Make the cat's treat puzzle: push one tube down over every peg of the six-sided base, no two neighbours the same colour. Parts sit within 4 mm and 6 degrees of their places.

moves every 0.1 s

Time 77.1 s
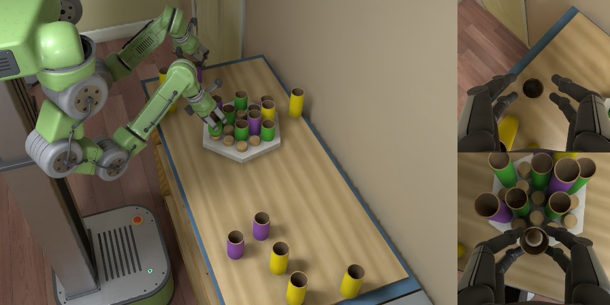C547 R487761529533591525561499421030t518478646i518524646m482523646r482479646e416735464 L467759610523588541587500452056t518536646i518464647m482464647r482537647e390739558

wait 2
R500500499
R500500498 L500499498
R500500498
hold
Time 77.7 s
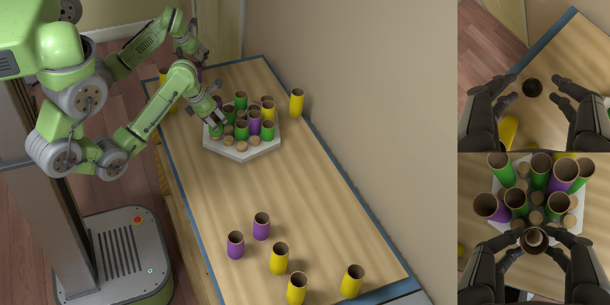C547 R487762529533591525561499421030t518478646i518524646m482523646r482479646e416735464 L467759610523588541587500451056t518536646i518464647m482464647r482537647e390739558

hold
R500502501499500500500 L497510500500499500500t500498501i500503500m500503500r500497500
R500506502498500501500 L496520499t500495501i500505500m500505500r500495500
R499510501498500501500 L497521499501499500500t500495500i500505500m500505500r500495500
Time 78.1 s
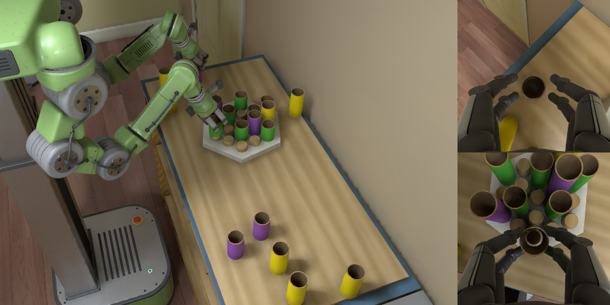C547 R487764530532592523561498421030t518478646i518524646m482523646r482479646e417736465 L467765610522588541588500452050t518533647i518467647m482467647r482533647e388740557

R499512500 L499516500t500494500i500505500m500505500r500494500
R499513499 L499510500t500494500i500505500m500506500r500494500
R500512499 L499506499t500495500i500505500m500506500r500494500
R499515498 Lt500494500i500505500m500506500r500494500
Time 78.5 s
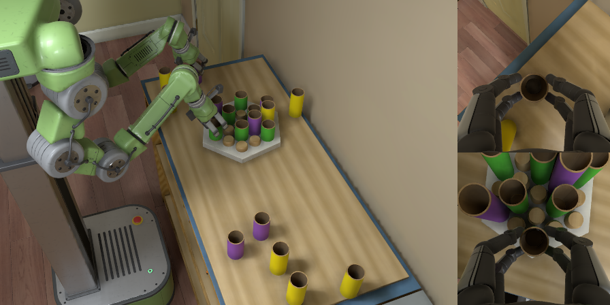C547 R487768530532592523561498421029t518478645i518523646m482522646r482479646e416737464 L466769610522588542588500453037t518526647i518473647m482474647r482527647e387742556

R499515498 Lt500494500i500505500m500506500r500494500
R499511498 Lt500497500i500505500m500506500r500494500
Lt500500499i500501500m500500499r500494500
R499505499 L501497500t500496499i500504499m500505499r500496499
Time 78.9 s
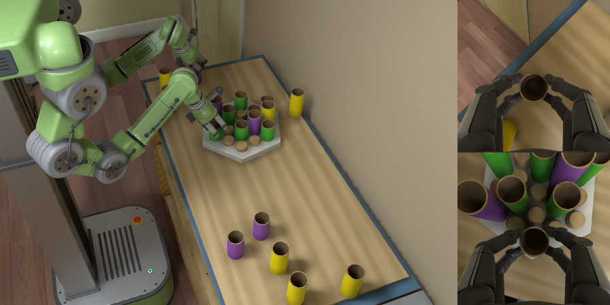C547 R487769529533592523561498421029t519479645i518523645m482522645r482479646e415738464 L466769610522588542588500453034t518525647i518475647m482475647r482522648e387742556

R499501499 L501493500t500491497i500510497m500511496r500491496
R500501499 L500487500t500487496i500516495m500517494r500486494
R499501499 L499482499i500516494m500518494r500485494
R499501499 L499482500i500516495m500517495r500486495
